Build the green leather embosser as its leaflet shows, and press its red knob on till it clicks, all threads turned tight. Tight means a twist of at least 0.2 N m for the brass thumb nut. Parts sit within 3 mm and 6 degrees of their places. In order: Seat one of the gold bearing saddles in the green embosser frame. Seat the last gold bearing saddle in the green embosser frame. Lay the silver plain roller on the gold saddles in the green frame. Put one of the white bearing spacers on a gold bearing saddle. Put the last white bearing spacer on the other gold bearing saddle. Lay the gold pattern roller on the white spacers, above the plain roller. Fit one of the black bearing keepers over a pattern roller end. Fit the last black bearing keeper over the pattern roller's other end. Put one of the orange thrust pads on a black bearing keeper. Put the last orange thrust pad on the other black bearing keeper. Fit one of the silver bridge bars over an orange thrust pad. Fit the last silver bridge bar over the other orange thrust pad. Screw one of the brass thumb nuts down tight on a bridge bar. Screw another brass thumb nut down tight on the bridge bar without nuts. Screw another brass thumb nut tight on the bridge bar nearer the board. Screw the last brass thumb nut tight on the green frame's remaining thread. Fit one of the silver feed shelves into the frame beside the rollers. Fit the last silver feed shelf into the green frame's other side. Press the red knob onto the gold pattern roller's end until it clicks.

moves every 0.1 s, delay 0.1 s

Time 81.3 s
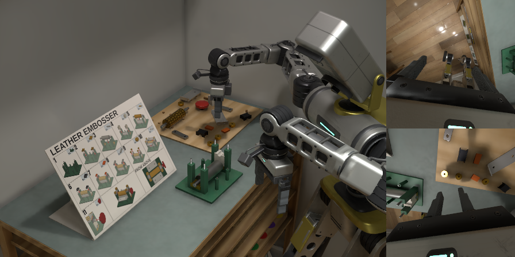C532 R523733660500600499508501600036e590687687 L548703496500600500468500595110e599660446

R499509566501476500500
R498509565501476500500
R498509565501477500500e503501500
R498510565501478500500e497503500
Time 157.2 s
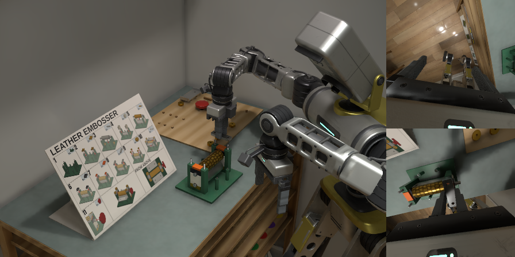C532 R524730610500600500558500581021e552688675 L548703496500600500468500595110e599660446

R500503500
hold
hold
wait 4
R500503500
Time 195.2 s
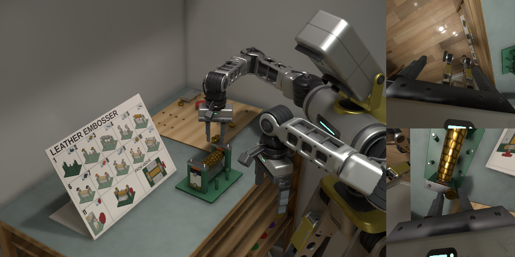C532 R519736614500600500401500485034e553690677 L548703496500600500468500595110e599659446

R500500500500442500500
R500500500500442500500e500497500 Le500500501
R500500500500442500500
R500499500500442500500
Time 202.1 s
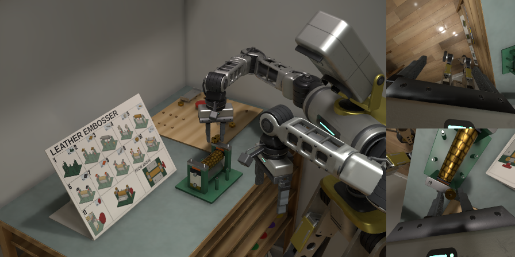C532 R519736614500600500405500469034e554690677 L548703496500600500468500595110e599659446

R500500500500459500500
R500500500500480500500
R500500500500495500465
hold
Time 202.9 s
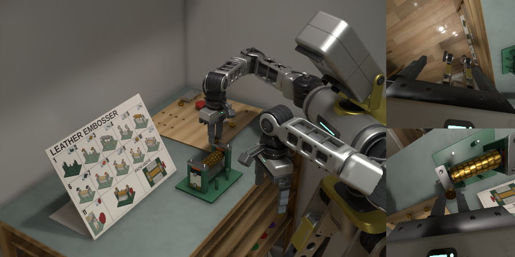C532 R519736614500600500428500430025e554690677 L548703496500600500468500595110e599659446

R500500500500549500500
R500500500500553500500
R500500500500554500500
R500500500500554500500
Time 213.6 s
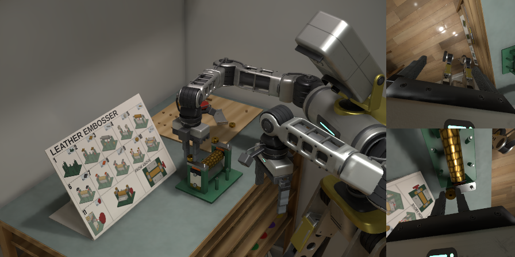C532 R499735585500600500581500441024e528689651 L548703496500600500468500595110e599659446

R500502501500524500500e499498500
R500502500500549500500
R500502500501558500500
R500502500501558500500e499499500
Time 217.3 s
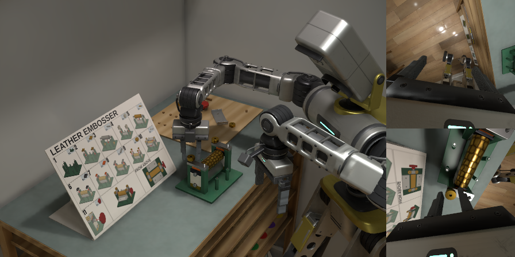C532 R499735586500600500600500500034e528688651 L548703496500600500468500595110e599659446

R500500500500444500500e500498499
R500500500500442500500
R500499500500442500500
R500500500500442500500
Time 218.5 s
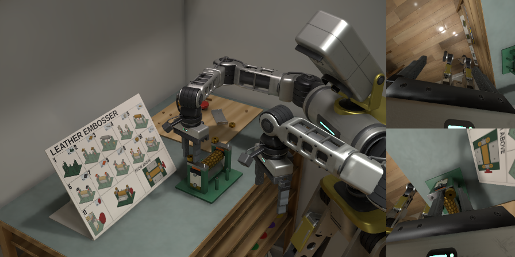C532 R499735585500600500414500552034e528689651 L548703496500600500468500595110e599659446

R500500500500442500500
R500500500500442500500
R499500500500442500500
R500500500500442500500e500499499
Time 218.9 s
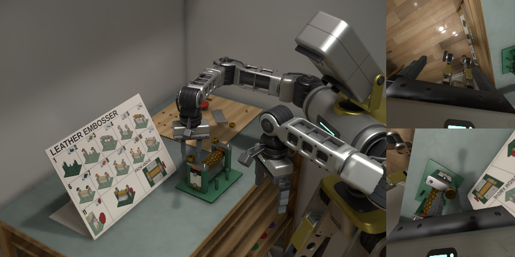C532 R499735585500600500406500467034e528689651 L548703496500600500468500595110e600659446

R500500500500442500500
R500500500500442500500
R500500500500442500500
R500500500500442500500e499499500
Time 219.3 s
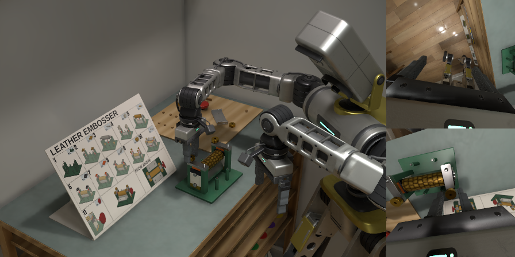C532 R499735585500600500465500406034e528689651 L548703496500600500468500595110e600659446

R500500500500442500500 Le499503499
R500500500500442500500
R500500500500442500500
R500500500499446500500e500498501
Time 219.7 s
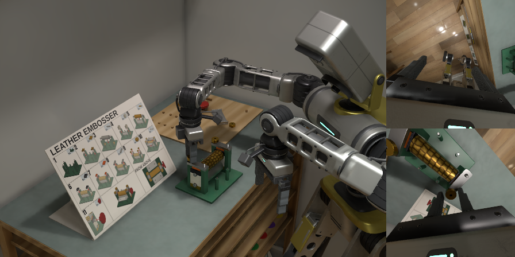C532 R499735585500600500550500414034e528690651 L548703496500600500468500595110e599660446

R500500500500466500500
R500500500500488500466
hold
hold
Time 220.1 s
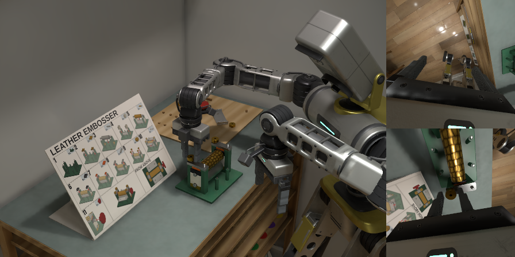C532 R499735585500600500581500441025e528689651 L548703496500600500468500595110e599659446

hold
R499500500500505500500
R499500500500525500500
R499500500500546500500
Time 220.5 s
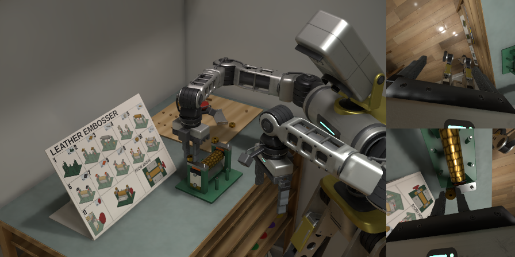C532 R499735585500600500576500435025e528689651 L548703496500600500468500595110e599659446

R499500500500556500500
R499500500500558500500e500498501
R499500500500559500500
R499500500500559500500
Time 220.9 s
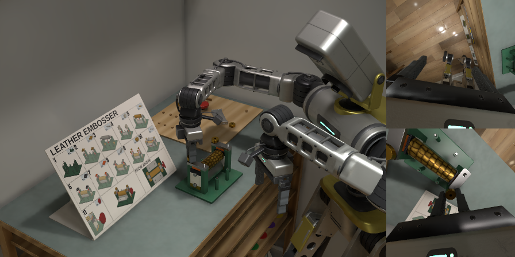C532 R499735585500600500503500400025e528689651 L548703496500600500468500595110e599659446

R499500501500558500500
R499500501500558501500e500498501
R499500501501559500500
R499500501501559500500
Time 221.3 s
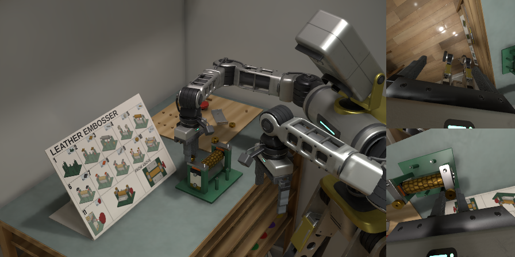C532 R499735585500600500425500434025e528689651 L548703496500600500468500595110e599659446

R499500501500558500500e500497500 Le500500501
R500500501500558500500
R500500501501559500500
R500500501501559500500
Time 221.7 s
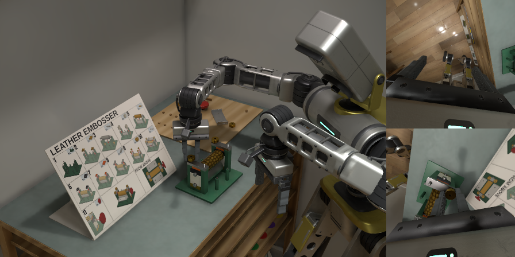C532 R499735585500600500401500516025e528689651 L548703496500600500468500595110e599659446

R500500501500558500500e501497500
R500500501500558500500
R500500501501558500500
R500500501500558500500
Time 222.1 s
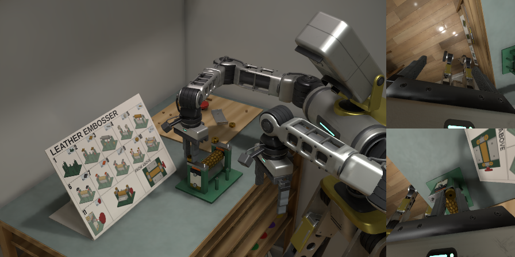C532 R499735585500600500450500586025e528688651 L548703496500600500468500595110e599660446

R500500501500558500500
R500500501501558500500e500498500
R500500500500558500500
R500500500500558500500
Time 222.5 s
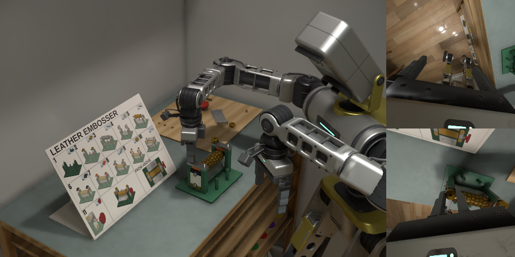C532 R499735585500600500534500594025e528688651 L548703496500600500468500595110e599659446

R500500500500558500500e500499500
R500500500500558500500
R500500500500558500500
R500500500500554500500e500498499
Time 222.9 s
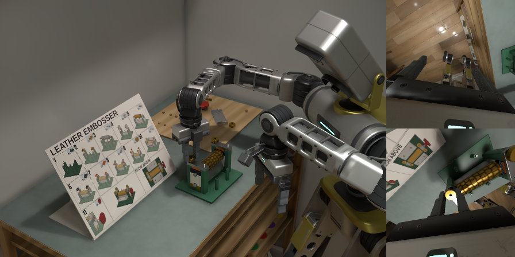C532 R499735585500600500594500534025e528688651 L548703496500600500468500595110e599659446

R500500500500534500500
R500500500500512500500
R500500500500502500500
hold
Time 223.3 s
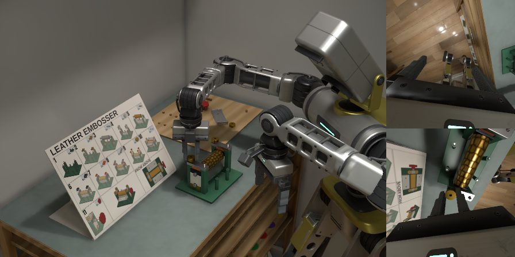C532 R499735585500600500600500493025e528687651 L548703496500600500468500595110e599659446

R500500500500500500510
R500500500500500500509
hold
hold
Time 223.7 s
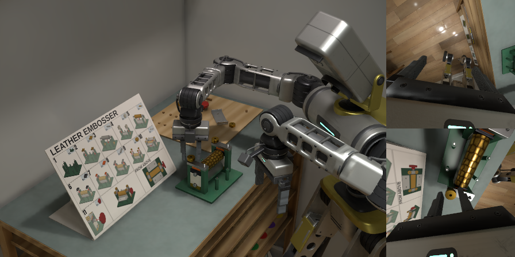C532 R499735585500600500600500493034e528687651 L548703496500600500468500595110e599659446

R500500500500496500500
R500500500500475500500
R500500500500454500500
R500500500500444500500e500500500
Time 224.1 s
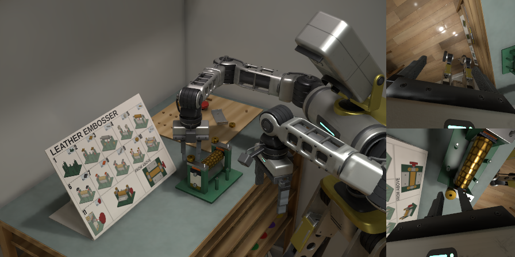C532 R499735585500600500598500518034e528688651 L548703496500600500468500595110e599659446

R500500500500442500500
R500500500500442500500
R500500500500442500500e500499499
R500500500500442500500
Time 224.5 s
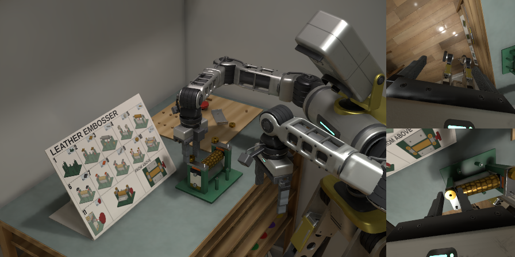C532 R499735585500600500549500587034e528688651 L548703496500600500468500595110e599659446

R500499500500442500500
R500500500500442500500
R500500500500442500500e499500498
R500500500501442500500
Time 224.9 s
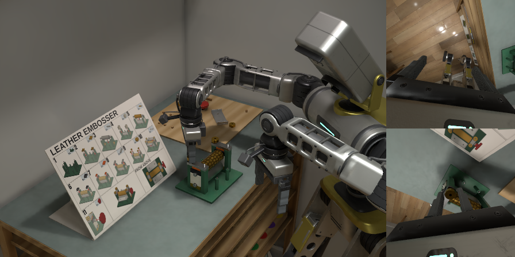C532 R499735585500600499464500593034e528688651 L548703496500600500468500595110e599659446

R500500500500442500500
R500500500500442500500e500499499
R500500501500442500500
R500500500500442500500
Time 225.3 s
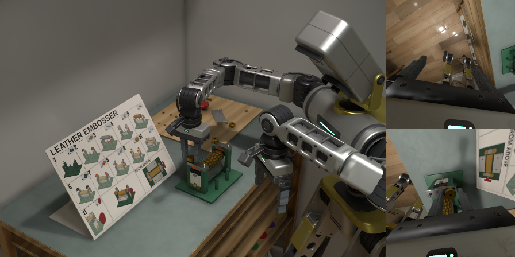C532 R499735585500600500405500532034e528688651 L548703496500600500468500595110e599659446

R500500500500442500500
R500500500500442500500e499499500
R500500500500442500500
R500500500500442500500
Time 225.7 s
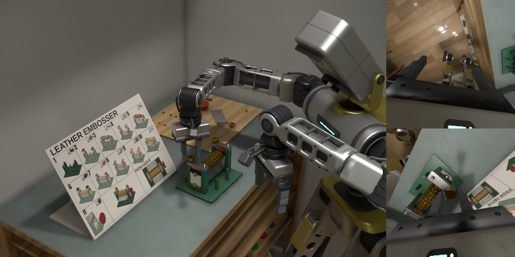C532 R499735585500600500415500447034e528689651 L548703496500600500468500595110e599659446

R500500500500442500500
R500500500500442500500e500499501
R500500500500442500500
R500500500500442500500
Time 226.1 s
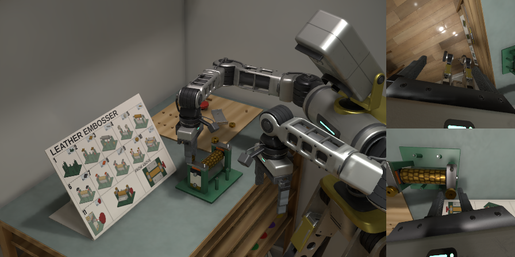C532 R499735585500600500487500401034e528689651 L548703496500600500468500595110e599659446

R499500500500442500500
R500500500499442500500e500499501
R500500500499446500500
R500500500500466500500
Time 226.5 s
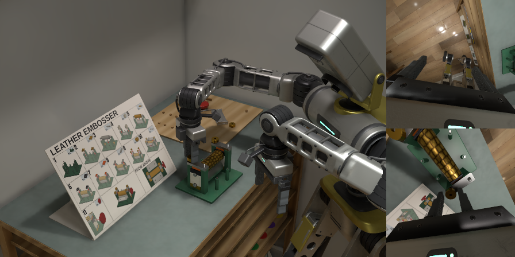C532 R499735585500600500567500426034e528689651 L548703496500600500468500595110e599659446

R500500500500488500466
hold
hold
hold
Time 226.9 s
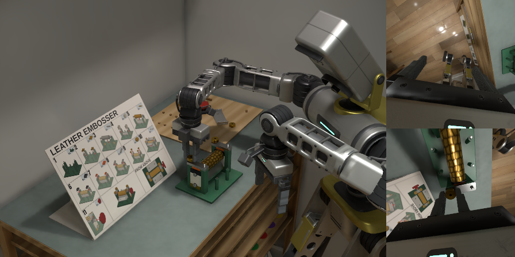C532 R499735585500600500581500441024e528689651 L548703496500600500468500595110e599659446

R500500500500504500500
R500500500500524500500
R500500500500546500500e500498501
R500500500500556500500
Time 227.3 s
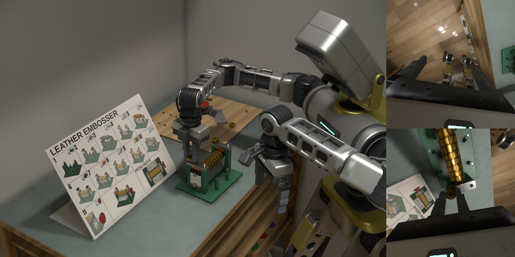C532 R499735585500600500563500423024e528689651 L548703496500600500468500595110e599659446

R500500500501558500500
R500500501501558500500
R500500500500558500500e500498501
R500500500500559500500
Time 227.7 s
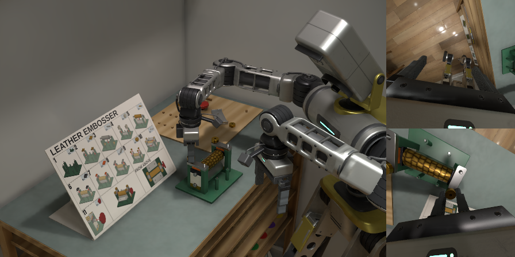C532 R499735585500600500482500402024e528689651 L548703496500600500468500595110e599659446

R500500500501558500500
R500500500501558500500e499499500
R500500501500558500500
R500500501500558500500
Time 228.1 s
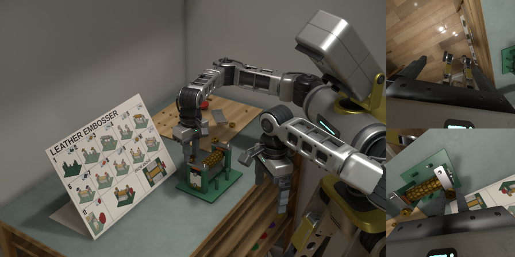C532 R499735585500600500412500452024e528689651 L548703496500600500468500595110e599659446

R500500500500558500500e500498500 Le500500501
R500500500500558500500
R500500500500558500500
R500500501500558500500
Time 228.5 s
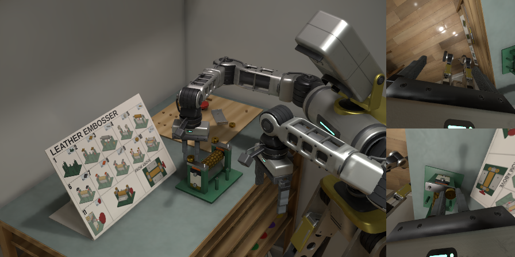C532 R499735585500600500407500537024e528689651 L548703496500600500468500595110e599659446

R500500501500558500500e500497500 Le500501500
R500500500500559500500
R500500500500559500500
R500500500500558500500
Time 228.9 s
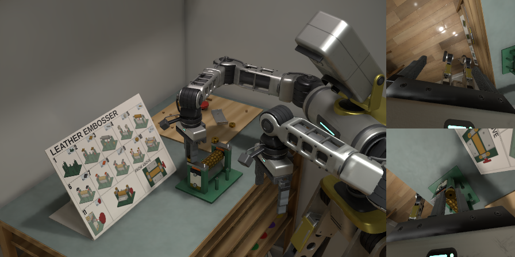C532 R499735585500600500470500595024e528688651 L548703496500600500468500595110e599659446

R500500500500558500500e500499500
R500500501500558500500
R500500501500558500500
R500500500500558500500e500498499
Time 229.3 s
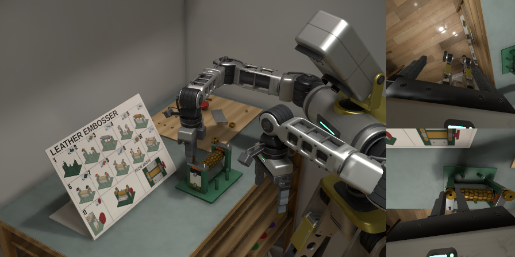C532 R499735585500600500554500584024e528688651 L548703496500600500468500595110e599659446

R500500500500558500500
R500500500500558500500
R500500500500554500500e501498501
R500500500500534500500
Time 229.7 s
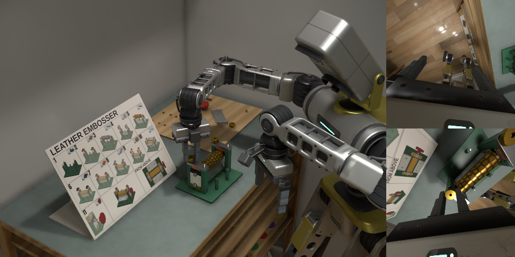C532 R499735585500600500599500513024e528688651 L548703496500600500468500595110e599659446

R500500501500512500500
hold
hold
R500500500500500500510
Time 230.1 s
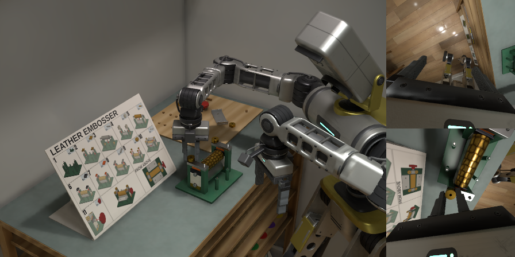C532 R499735585500600500600500493024e528687651 L548703496500600500468500595110e599659446

hold
hold
hold
R500500500500487500500
R500500500500463500500
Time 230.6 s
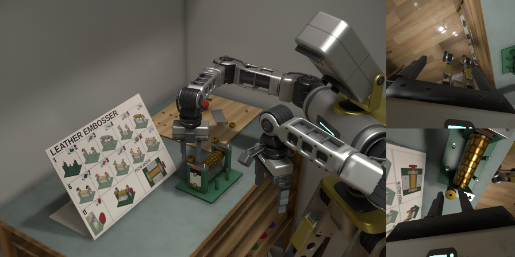C532 R499735585500600500600500495034e528687651 L548703496500600500468500595110e599659446

R500500500500447500500
R500500500500443500500e500500500
R500500500500442500500
R500500500500442500500
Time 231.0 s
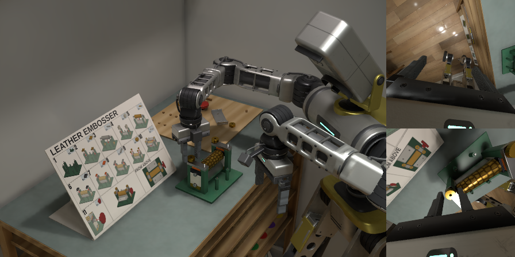C532 R499735585500600500575500567034e528688651 L548703496500600500468500595110e599659446

R500501500500442500500
R500500500500442500500e500499499
R500500500500442500500
R500500500500442500500
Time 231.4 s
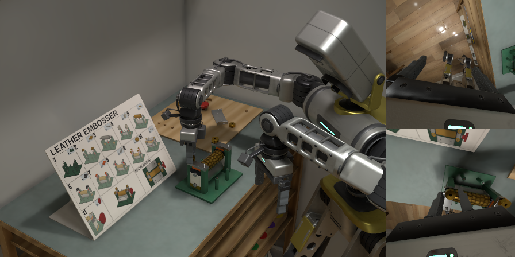C532 R499735585500600500496500600034e528688651 L548703496500600500468500595110e599659446

R500500500501442500500
R500500500500442500500e500498499 Le500500501
R500500500500442500500
R500499501500442500500
